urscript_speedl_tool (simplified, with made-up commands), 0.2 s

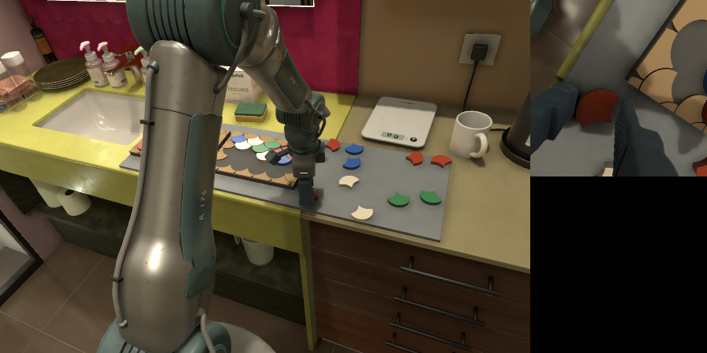R 24 648 681, 2 98 19, 9 -19 98, 43. Base. Camera 1500, -8 67 74, 99 12 0

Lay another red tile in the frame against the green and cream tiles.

speedl(in_tool([0.000, -0.002, 0.015, 0.00, 0.00, 0.00]), a=5)
rq_move(134)
set_base([0.000, 0.000, 0.00])
